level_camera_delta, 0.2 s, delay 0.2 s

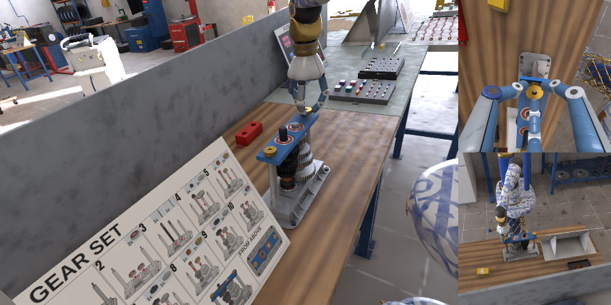R 156 343 699, 0 100 1, 53 1 -85, 25, tips 0 -20 146, 17 11 146, -19 10 147. Base. Camera 555, -9 54 84, 99 17 0

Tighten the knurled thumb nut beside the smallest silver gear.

R499497500500435499505t500497499i503501500m497501499
